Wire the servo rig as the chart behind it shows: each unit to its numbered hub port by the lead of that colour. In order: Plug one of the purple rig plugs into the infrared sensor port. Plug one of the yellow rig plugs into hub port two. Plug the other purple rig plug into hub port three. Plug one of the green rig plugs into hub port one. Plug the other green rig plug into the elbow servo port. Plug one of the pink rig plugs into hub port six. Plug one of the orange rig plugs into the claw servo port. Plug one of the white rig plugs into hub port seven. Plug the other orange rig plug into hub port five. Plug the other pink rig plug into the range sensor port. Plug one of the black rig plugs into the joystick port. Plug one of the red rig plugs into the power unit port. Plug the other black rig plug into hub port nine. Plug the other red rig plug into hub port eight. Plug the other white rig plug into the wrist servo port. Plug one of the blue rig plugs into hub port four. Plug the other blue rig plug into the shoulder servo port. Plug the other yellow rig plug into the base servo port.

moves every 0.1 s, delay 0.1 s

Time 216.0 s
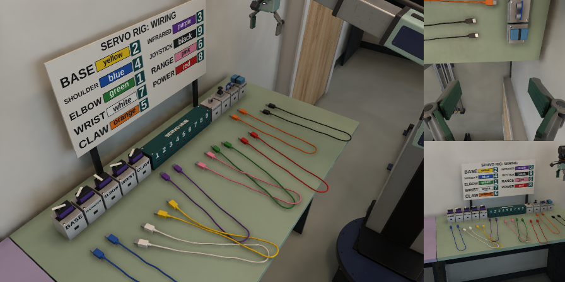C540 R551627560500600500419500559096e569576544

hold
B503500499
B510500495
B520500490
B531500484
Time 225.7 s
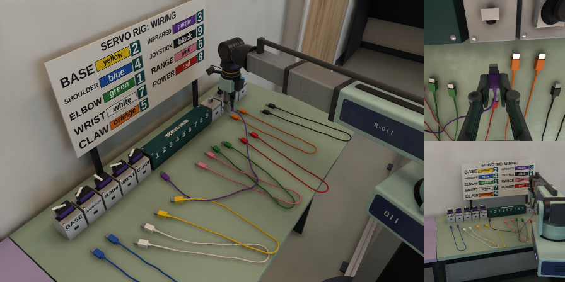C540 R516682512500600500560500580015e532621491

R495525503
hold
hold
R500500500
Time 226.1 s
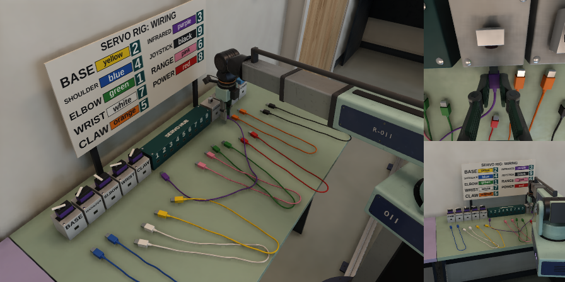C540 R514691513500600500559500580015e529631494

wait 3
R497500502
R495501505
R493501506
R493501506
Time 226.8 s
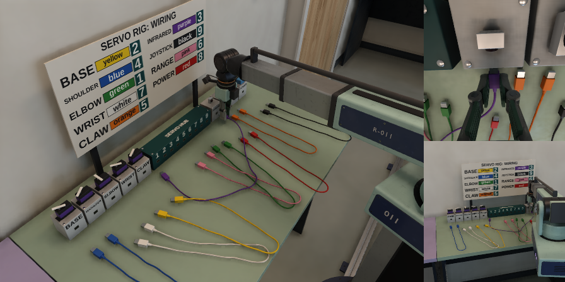C540 R513691514500600500560500580015e528631494

R492500505
R492500506
R492500506
R491500507
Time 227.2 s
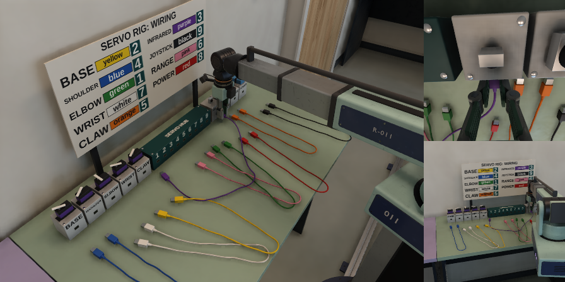C540 R510691516500600500560500580015e526631497

R491500506
R491500507
hold
hold
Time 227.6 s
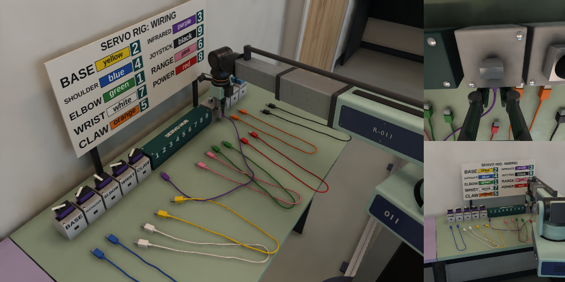C540 R508691517501600499560500580015e523631498

R498501502
R501501499
R502501499
hold
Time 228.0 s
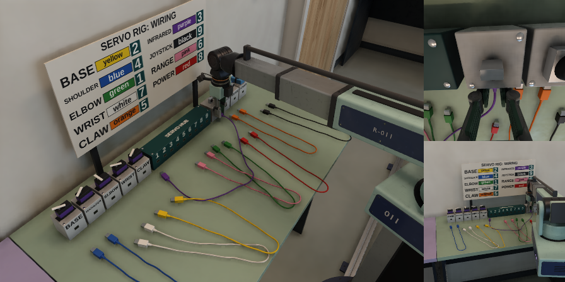C540 R508691517501600499560500580015e524631498

hold
R501500499500500500514
R501500499500500500513
hold
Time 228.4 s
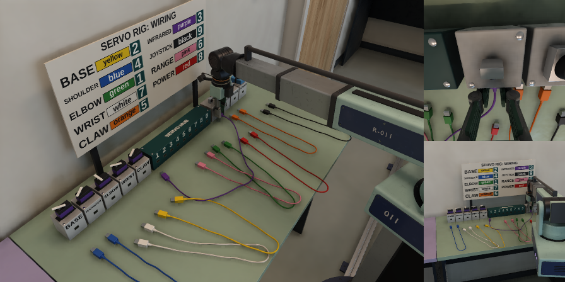C540 R508691517500600500560500580015e524631498

hold
hold
hold
R500493500
R500480499500499500500
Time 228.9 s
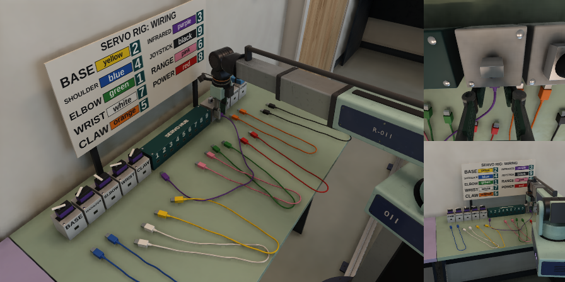C540 R509691517500600500560500580028e525631498

R496472488500497500500
R490474470500494500500
R484484453500492500500
R480493443500490500500
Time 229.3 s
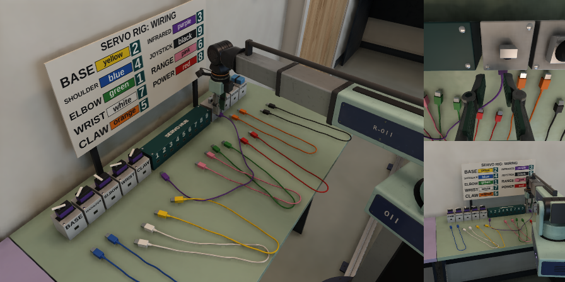C540 R507683511500600500556500583028e524624494

R479498440500489500500
R479501440500488500500
R479501440500487500500
R479501440500487500500
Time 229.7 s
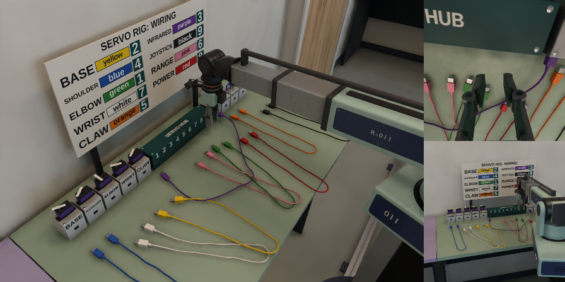C540 R500682493500600500546500589028e518623475

R478501440499486500500
R478502440499486500500
R479501440499486500500
R479501440500486500500
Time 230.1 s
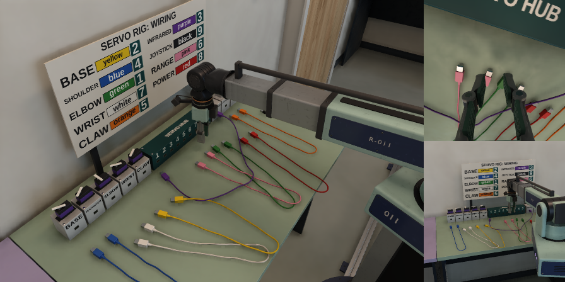C540 R492682469500600500528500596028e512623456

R479501440500487500500
R479502440500487500500
R479502440499487500500
R479501440499487500500
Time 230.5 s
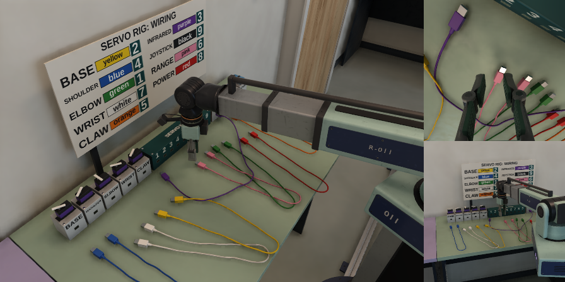C540 R484683447500600501512499599028e507623437

R479501440499488500500
R479501439500489500500
R480501444500490501500
R483501451499492501500
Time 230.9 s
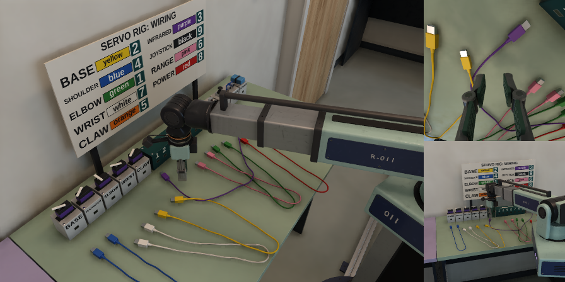C540 R477683426501600501498499600028e501624419

R488501465499494500500
hold
R497500493
hold
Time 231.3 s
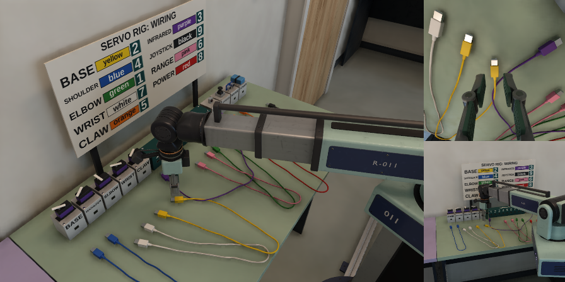C540 R473683415500600500491500600028e497624407

R500500500
hold
hold
hold
R500500501
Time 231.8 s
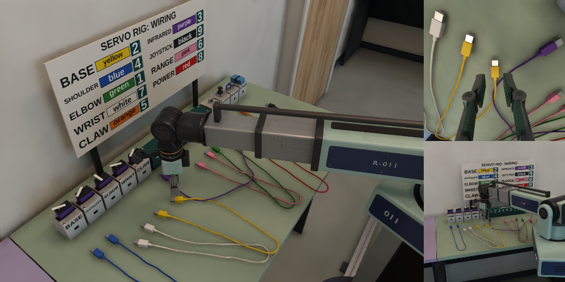C540 R473683415500600500491500600028e496624407

hold
hold
hold
R503509500
R506518501500501500500
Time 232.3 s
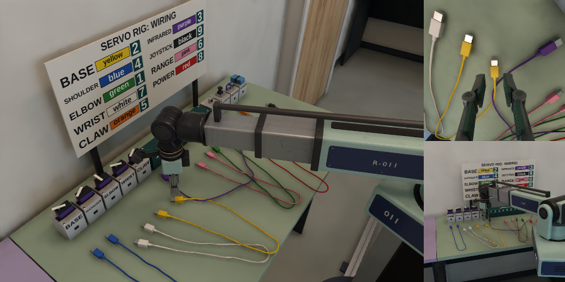C540 R473683415500600500491500600028e496624408

R507526501
R506528501
R504525501
R502520500
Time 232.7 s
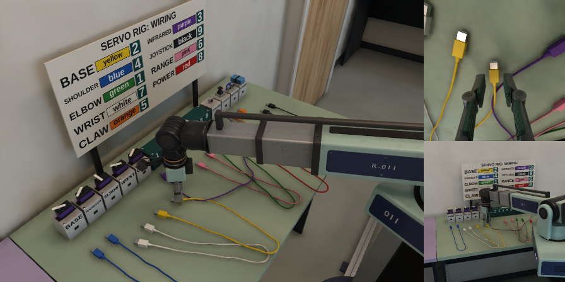C540 R475692415500600500492500600028e498630408

R501512500
hold
hold
hold
R500500500500501500472
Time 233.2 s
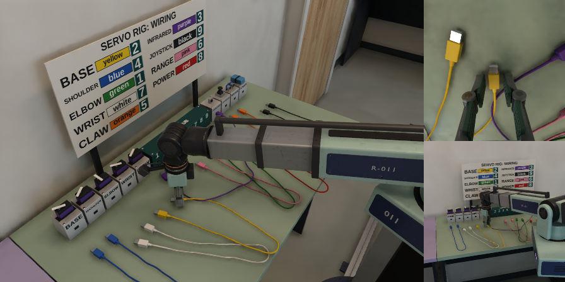C540 R476696415500600500492500600028e499635408

hold
hold
hold
R500498500
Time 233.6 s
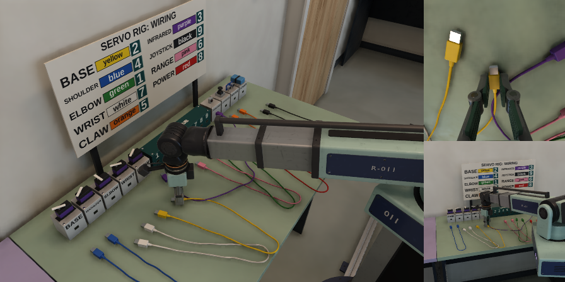C540 R476696415500600500493500600015e499635408

R500488501500502500500
R499475503500504500500
R499463510500510500500
R498460519500515500500
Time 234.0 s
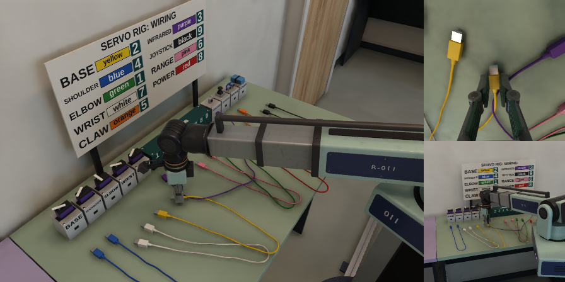C540 R475692416500600500495500600015e499632408

R497468530500520500500
R495480538500521500500
R494492542500521500500
R494497544500521500500
